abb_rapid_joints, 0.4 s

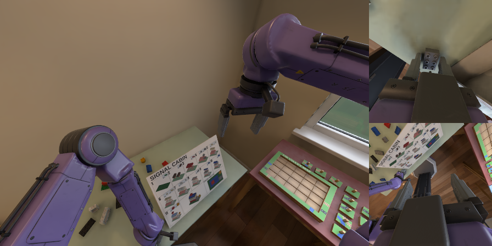R joints 152 50 65 110 -1 -127 101, 377 -195 519, 0 0 -100, 0 -100 0, 94. L joints 110 -8 26 131 42 33 25, 235 104 21, 0 0 -100, 89 -45 0, 44. Torso joints 824. Base. Camera 135 -9 769, 75 -8 -65, -11 -99 0
T_ROB_R: MoveAbsJ [152.5,49.9,65.4,109.6,-0.6,-127.5,101.0], vmax, fine, tool0;
T_ROB_R: g_MoveTo 94.0;
T_ROB_L: MoveAbsJ [110.4,-8.2,25.5,130.7,41.7,32.6,25.1], vmax, fine, tool0;
T_ROB_L: g_MoveTo 43.6;
Set_torso [824.4];
Set_base [0.0,0.0,0.0];

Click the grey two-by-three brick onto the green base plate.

T_ROB_L: MoveAbsJ [110.2,-8.3,25.5,130.5,41.7,32.7,25.2], vmax, fine, tool0;
T_ROB_L: g_MoveTo 3.6;
